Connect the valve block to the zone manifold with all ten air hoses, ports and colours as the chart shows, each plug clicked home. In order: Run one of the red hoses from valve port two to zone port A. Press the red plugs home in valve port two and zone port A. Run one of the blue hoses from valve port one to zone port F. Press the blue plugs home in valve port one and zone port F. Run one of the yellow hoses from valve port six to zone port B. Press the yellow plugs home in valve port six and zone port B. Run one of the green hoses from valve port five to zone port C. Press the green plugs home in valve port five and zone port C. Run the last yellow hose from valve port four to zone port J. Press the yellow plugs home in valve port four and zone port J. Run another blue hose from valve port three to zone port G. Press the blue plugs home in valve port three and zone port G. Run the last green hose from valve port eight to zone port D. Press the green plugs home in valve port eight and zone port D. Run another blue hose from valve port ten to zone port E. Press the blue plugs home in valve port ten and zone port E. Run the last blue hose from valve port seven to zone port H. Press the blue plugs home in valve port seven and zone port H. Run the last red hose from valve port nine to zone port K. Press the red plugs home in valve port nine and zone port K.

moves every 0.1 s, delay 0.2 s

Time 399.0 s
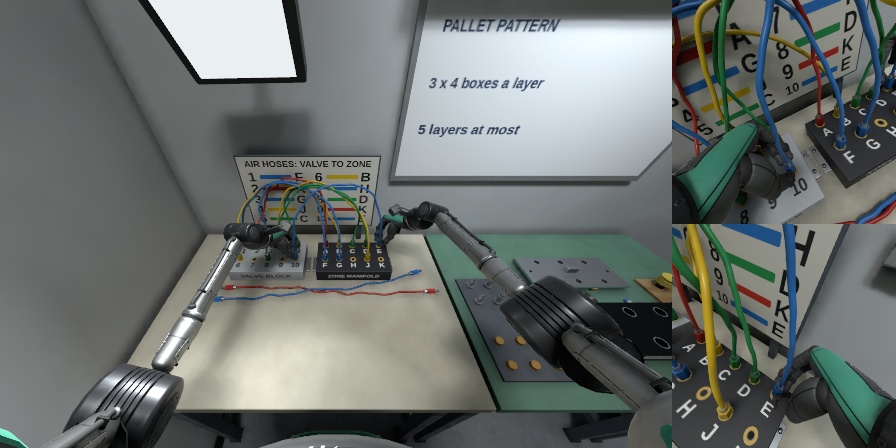C541 R540634387465593488478504597012t515532625i523560626m507558625r490543556l478542551e578574288 L469632372534594496492499400017t515469624i524437625m506437625r490460565l478460556e432595267 E500540

Rt500499500i501502499r500499505l500499504 Lt499499500l501500505
Rr500499503l501499503 Li500501500l501501504
R500500499500500499500r500497504l500501504
R499499499501500496500r500498504l501499504 L501501500499501503500
R498498499502499494500l501499504 L502500500499501506500
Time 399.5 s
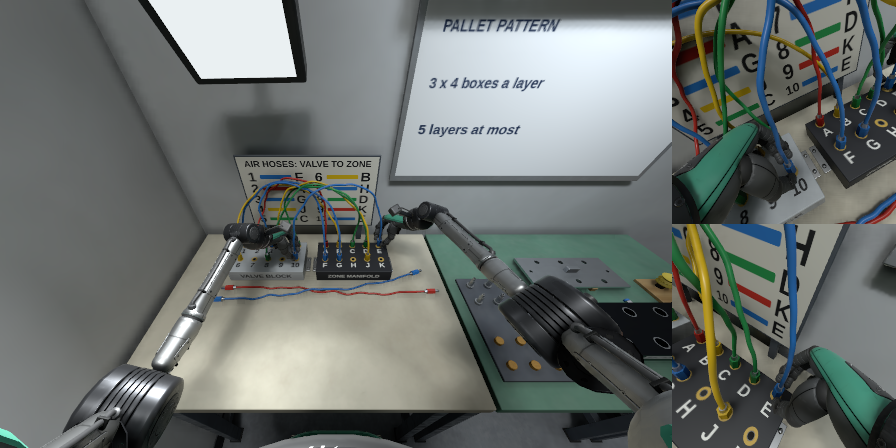C541 R540634387465593488478504597019t515529624i524564625m507563625r490542561l478540555e578574288 L469632372534594496492499400019t515470624i524436625m506436625r490459566l479461563e432595267 E500540

R498494499503499492500r500500502 L503496500500501508500l501500500
R498491500504500491500r500500502 L502492500501501508500
R498490500504500491500 L502491500501500508500l501500499
R498492500503500493500 L501493501501500506500
R499495500 Ll500500498
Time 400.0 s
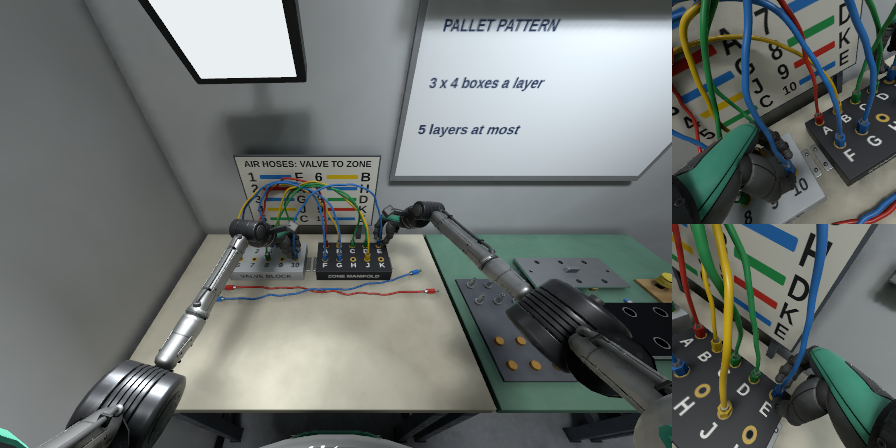C541 R539631387478597493478502597019t515530624i524564625m507563625r490540566l479539559e581574287 L469630372522598497491499400019t515470624i524436625m506436625r490459566l480462563e432594268 E500540

L500499500l500500498
Ll500500498
Ll499500498
Rt500504500i500497500m500497500 Lt500497500i500503500m500503500l499499499
Rt500505500i500496500m500496500 Lt500496500i500504500m500504500
Rt500505500m500495500 Li500504500m500504500
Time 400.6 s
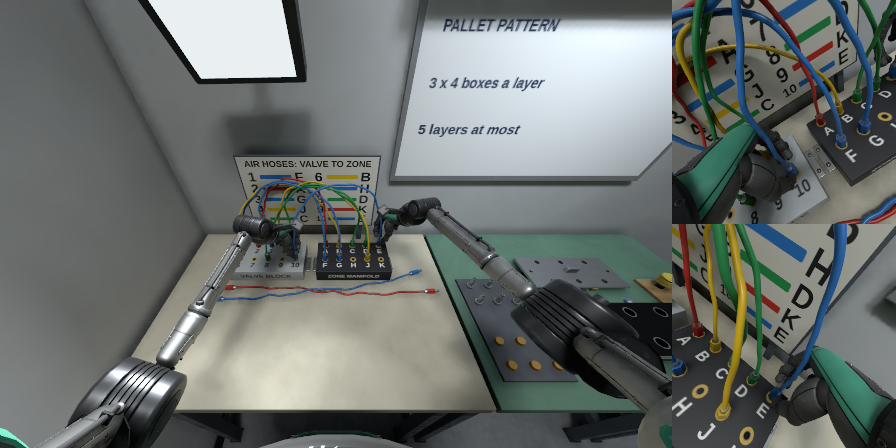C541 R539630387482598495478501597019t515530624i524564625m507563625r490540566l479539559e581574287 L470629372519598498491499400019t515470624i524436625m506436625r490459566l479462560e432594269 E500540

Rt500505500i500496500m500495500 Lt500497500i500504500m500504500
Rt501500500i500496500m500495500 Lt500497500i500504500m500504500l501500500
Rt500499499i500496500m500495500 Lt500497500i500505500m500504500
Ri500496500m500495500 Lt500501500i500505500m500504500
Ri500496500m499500500 Li500505500m500505500
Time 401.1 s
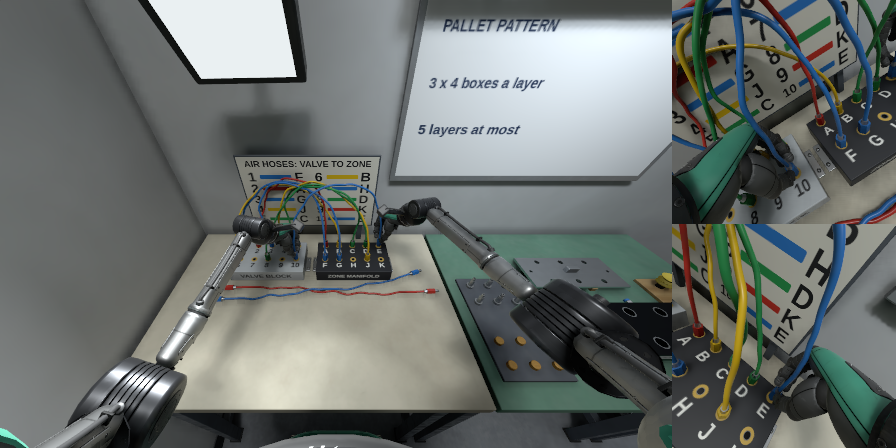C541 R539629387481598495478501597008t515534625i524558625m507556625r490540566l479539559e581574287 L470629372519598498491499400008t515466624i524443625m506442625r490459566l479461560e432594269 E500540

Rt500499500i500495500 Li499506500m500499500
Ri499498500m500499499 Li499506500m500498500
Rt501505499i499499499m500496499r500500499
Rt501508498i499499498m500495498r500500497l500500498 Lt501494499i499503498m500505499
Ri499498499m500496499l501500497 Lt501489497i499504498m500507498r500500497l500500498
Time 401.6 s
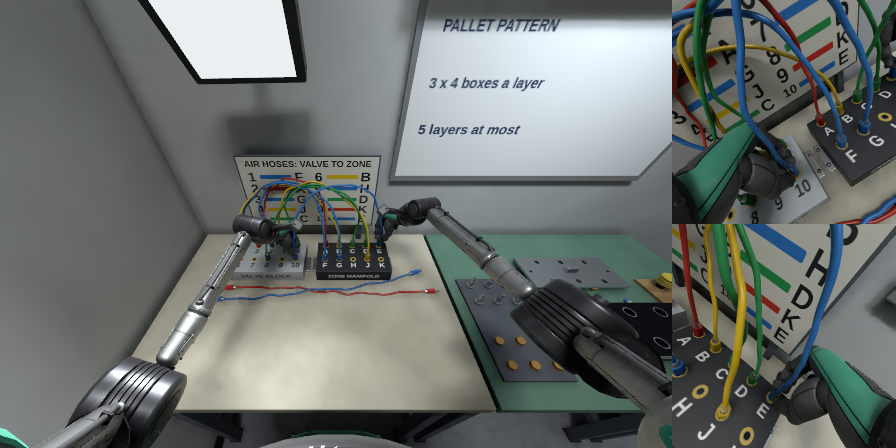C541 R539629387481598495478501597007t515532624i524553626m506554625r490540566l479539559e581574287 L470629372520598498491499400006t515468624i524449626m506443625r490459566l479461559e432594269 E500540

Rt501508498i499497499m500495498r500500497 Lt502487497m499507498
Rt501509498i499496499r500500497l501501497 Lt502486496i499505498m499506498r500500497l500500497
Rt501511497i499495498m499494497r500500497 Lt502485496i498505498r500500497
Rr500500497l500500498 Lt502484495i498506497m500507497r500500497l501500498
Ri499495498m499493497r500500497l500500498 Lt502482495m500508497r500500497l501499498
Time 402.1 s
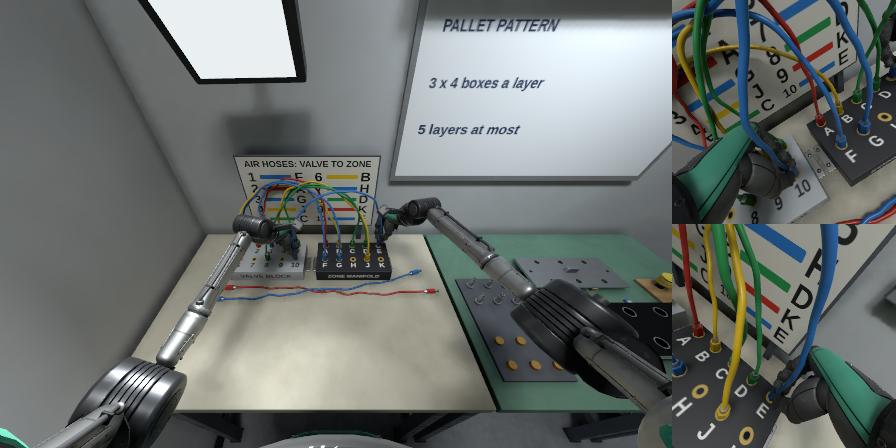C541 R539629387481598495478501597004t515534624i523553625m507553625r490540562l479539556e581574287 L470629372519598498491499400002t514467624i524452625m506447625r490460563l479461557e432594269 E500540

Rt501511496l500500498 Lt503481494i498507497m500508496r500500497l500499498
Rt501512496r500501497l500501498
Ri499494498 Lt503480494i497508497m499510496r500499497l500500498
Rl500501499
Rt501513496m500493497r499501499l500501499 Lt503480493l500499498
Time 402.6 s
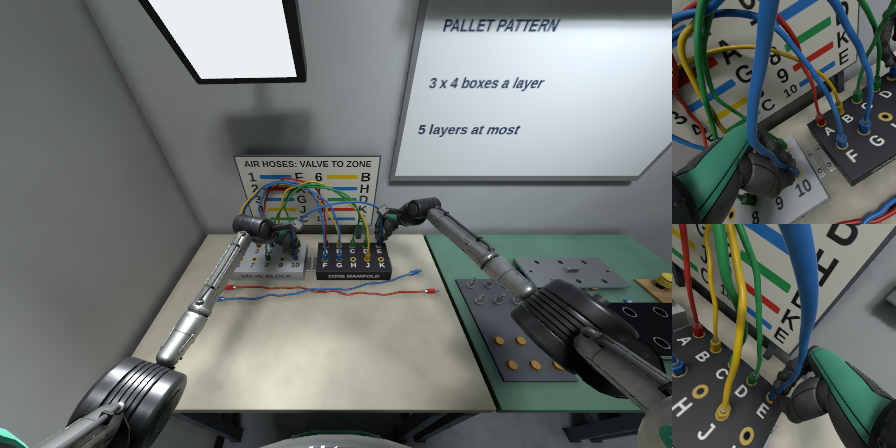C541 R539629387481598495478501597003t515535624i524553625m506552625r490540558l479540552e581574287 L469629372519598498491499400002t514466625i524452625m507447625r490460559l479460554e432594269 E500540

Ri498494498
Rt501514495m499492496r500502499l500501499 L501501500499500500500t503480493m499510495r499499499l500499499
Rt501516495i498492497m499491496
hold
L500501499
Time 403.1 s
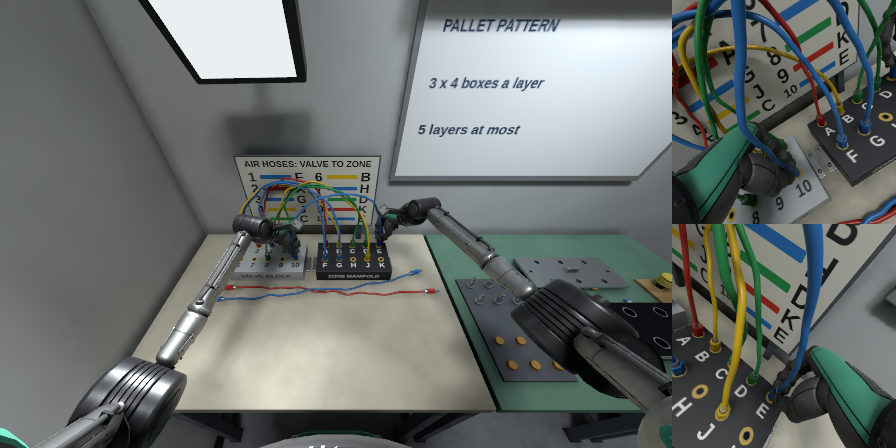C541 R539629387482598495478501597002t515535624i524553625m506552625r490542556l478542551e581574287 L469629372519598498491499400001t514465625i523451625m506447626r490458557l478459552e432594269 E500540

R500501500500500500500t501516494m499490495r499501500
hold
hold
hold
R500506499 L501506500
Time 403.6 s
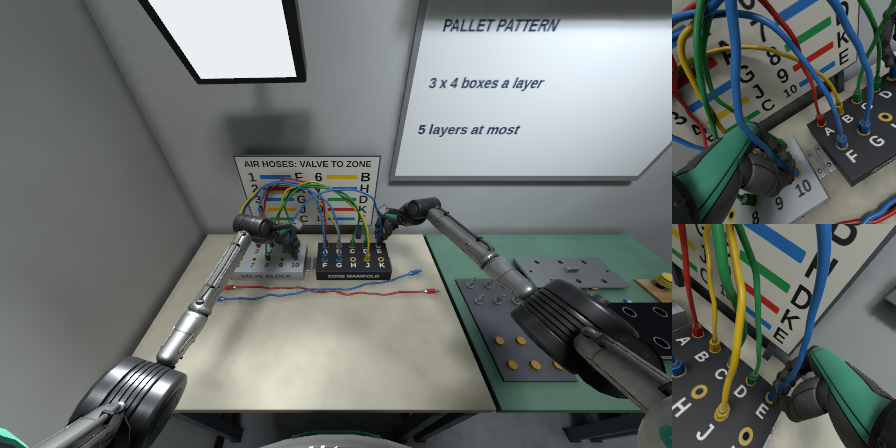C541 R539629387482598495478501597002t515536624i524553625m506552626r490543556l478542551e581574287 L469629372519598498491499400001t513465625i523451625m505447626r490458556l478459552e432594269 E500540

R500511499 L501510499
R501513498 L501513498
R501515498 L501514498
R501515498 L501515498
R500515497 L501515498
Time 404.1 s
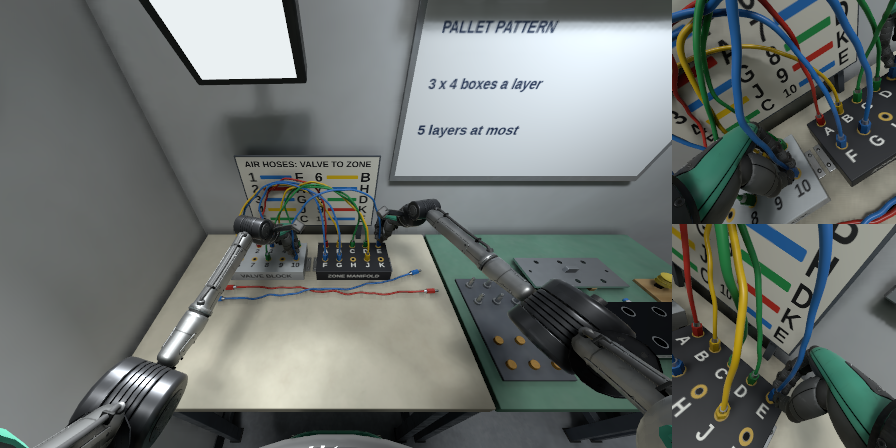C540 R539630388481598496478499597002t516536624i524553625m506552625r490543556l478542551e581574288 L470630373519598499491500400001t514465625i523451625m505447626r490458556l478459552e433594270 E500540

R500514498 L500516497
R500513497
hold
R500513498 L500512498
L500513499
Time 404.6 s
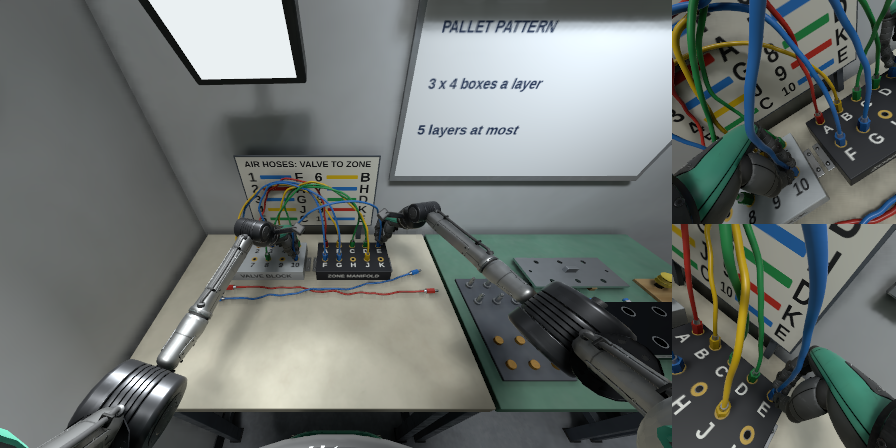C540 R539631388481598497478499597001t516536623i525553625m506552626r490543556l478542551e581575287 L470631372519598499491501400001t514465624i524451625m505447626r490458556l478459552e432595269 E500540

R500513499
hold
L500513499
hold
hold
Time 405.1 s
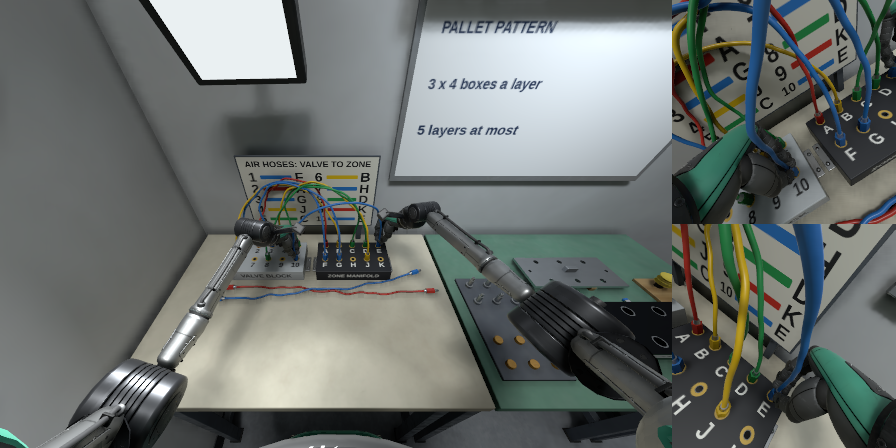C540 R539631388481598496478499597001t516536623i524553625m506552625r490543556l478542551e581575288 L470631373519598499491501400001t514465624i524451625m505447626r490458556l478459552e433595269 E500540

hold
R500512499 L500512499
R500508499t501512497i498493498m499492497 L500508499t503485495i498508497m501509496r500499499
R500504499t500510497i498494498m499493497 L500503500t502488496i498507497m501508496
R500499500t500508498i498495498m500494497 L501498500t502490497i498506498m501507497
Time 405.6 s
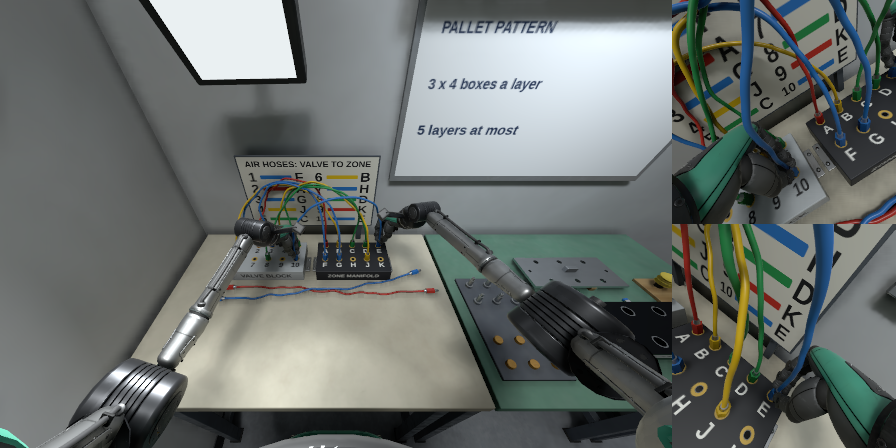C540 R539631388481598496478499597001t516536623i525553625m506552625r490543556l478542551e581575288 L470631373519598499491500400001t514465624i524451625m505447626r490458556l478459552e433595269 E500540

R500495500t500507498m500495497 L501494500t501491498i498505498m500506497
Rt500506499i499496499m500496498r500500501l500500501 L501494500t501491498r500500501
Rt500506499r500499501 L501494499t501492498i499504498m499506497r500500502l500500501
R500496499t500506498i499497499r500499502l501499502 Lr500501502
Rt500506499i499496499r500499502l501499502 L500495499r500501502l501501502
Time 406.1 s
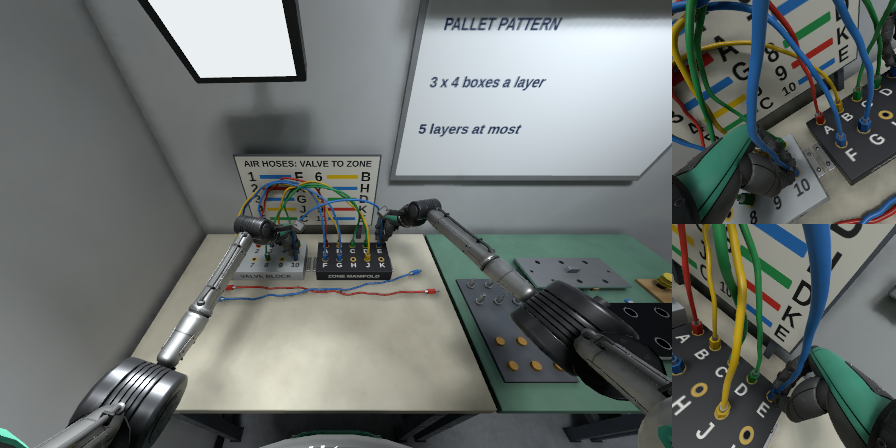C541 R539631387482598494478501597003t515534624i524553626m506551626r490543557l478542551e582574286 L470630371519598497492498400002t514466625i524451625m507446627r490457556l478459551e433594268 E500540

Rr500499502l501499502 Lt502492498r500501502l501501502
Ri499496499r500499502 Lr500500502
R500497498m500496499l500500501 Lr500500502
R500496498r500500501l500500501 Ll500500501
Lm500505498
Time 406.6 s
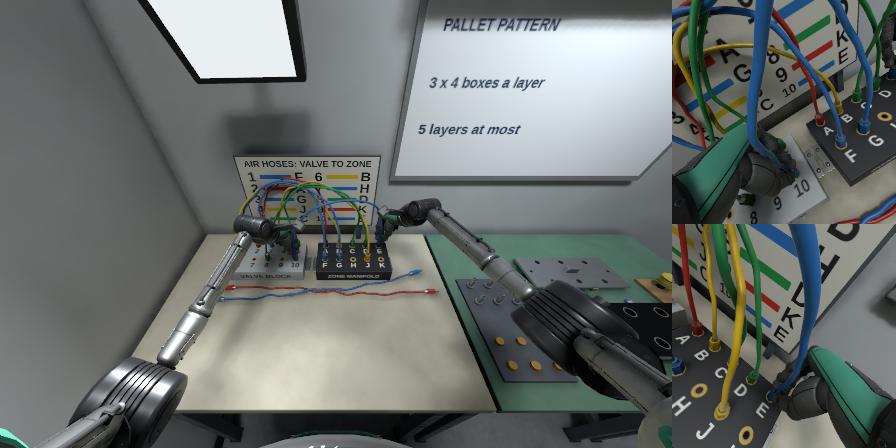C541 R539630387482598495478501597002t515535625i524553626m506551626r490541560l479540554e582574286 L470630371519598497491499400002t513466625i524453625m506447627r490458560l479460554e433594268 E500540

Ri499495499m500495498r500500501
Rl501500501
Rt501505499
R502499499500501500500t501504499i499497499m500500499r500500501 L499497499t502493498i499500500m500504497r500501501l501501501
R504498499500502500500t501501499i500505500m500507500r500500502l500500502 L497495500t502497499i502491502m500498498r500500502l500500502
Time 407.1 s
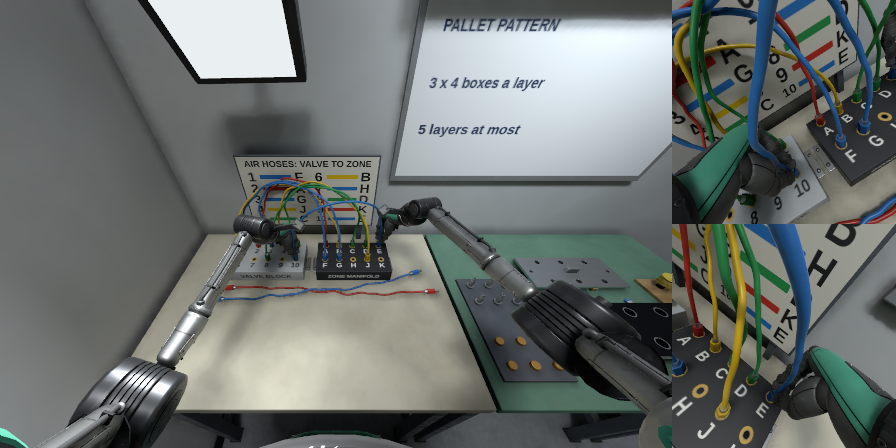C541 R539629387481598495478501597000t514536625i524552626m506547625r490541561l479540555e582574286 L470630372519598497491499400001t514466625i524453625m506447627r490458560l478460555e433594268 E500540

R507494499500505500500t501496499i500508500m501514501r500498503l501498503 L492492500t501502499i502487501m500492498r500500503l500500503
R511490499500508499500t501495500i500507499m500515501r500498504 L488489500500501501500t501504499i500489500m500488500r500499503l500500503
R512487495500508498500t500494500i499509498r500499503l500499503 L487488496t500505500i499488500r500500502
R510488486500507498500t500497500i500507499 L489488490500500503500i499493499r500500502l500501502
R508490475500504497500 L493490482499500504500i500496500l500501502
